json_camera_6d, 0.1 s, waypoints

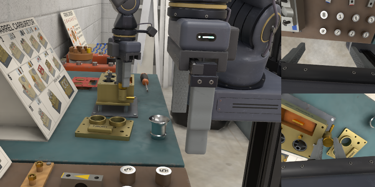R -52 -35 907, -5 96 29, 53 27 -80, 25. L 55 32 377, -4 95 30, -3 -30 95, 110. Base. Camera 1128, 5 -95 -30
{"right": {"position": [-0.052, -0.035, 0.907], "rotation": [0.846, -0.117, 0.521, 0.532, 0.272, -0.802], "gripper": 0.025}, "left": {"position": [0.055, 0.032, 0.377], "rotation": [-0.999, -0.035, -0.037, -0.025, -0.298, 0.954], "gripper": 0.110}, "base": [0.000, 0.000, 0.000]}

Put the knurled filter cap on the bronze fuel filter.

{"right": {"position": [-0.050, -0.034, 0.907], "rotation": [0.845, -0.120, 0.521, 0.532, 0.272, -0.802], "gripper": 0.035}, "left": {"position": [0.056, 0.032, 0.377], "rotation": [-0.999, -0.036, -0.038, -0.025, -0.297, 0.955], "gripper": 0.110}, "base": [0.000, 0.000, 0.000]}
